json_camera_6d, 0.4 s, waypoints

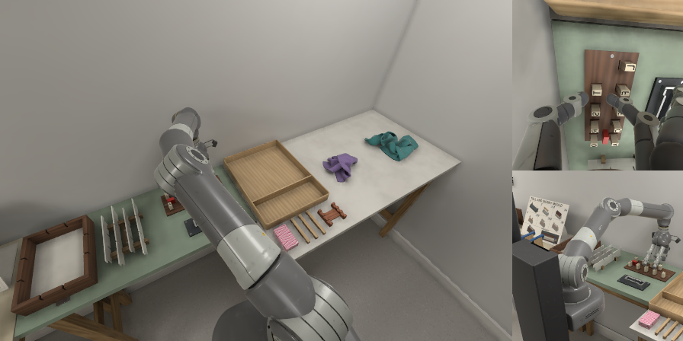R -252 18 1042, 3 73 68, 49 58 -65, 31, tips 0 -28 176, 30 124 157, 0 26 178, -30 124 157. Camera 1702, 0 -69 -72
{"arm": {"position": [-0.252, 0.018, 1.042], "rotation": [0.873, -0.351, 0.338, 0.486, 0.584, -0.650], "gripper": 0.031, "thumb": [0.000, -0.028, 0.176], "index": [0.030, 0.124, 0.157], "middle": [0.000, 0.026, 0.178], "ring": [-0.030, 0.124, 0.157]}}

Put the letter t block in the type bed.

{"arm": {"position": [-0.254, 0.042, 1.064], "rotation": [0.872, -0.351, 0.341, 0.489, 0.584, -0.648], "gripper": 0.031, "thumb": [0.000, -0.028, 0.176], "index": [0.030, 0.125, 0.157], "middle": [0.000, 0.026, 0.178], "ring": [-0.030, 0.125, 0.157]}}
